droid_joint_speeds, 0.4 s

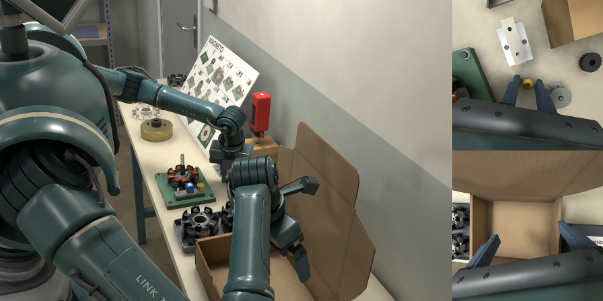R joints 46 50 -53 129 -127 93 49, 417 -178 149, 36 10 -93, 26 -97 0, 110. L joints 53 44 -71 91 -129 87 105, 491 279 15, 11 21 -97, 87 -50 -1, 29. Torso joints 474. Base. Camera 95 -741 720, 30 82 -49, 94 -33 3

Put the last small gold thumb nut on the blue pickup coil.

[0.00, 0.00, 0.00, 0.00, 0.00, 0.00, 0.00, 0.00, 0.00, 0.00, 0.00, 0.00, 0.00, 0.00, 0.00, 0.92, 0.000, 0.000, 0.000, 0.000]
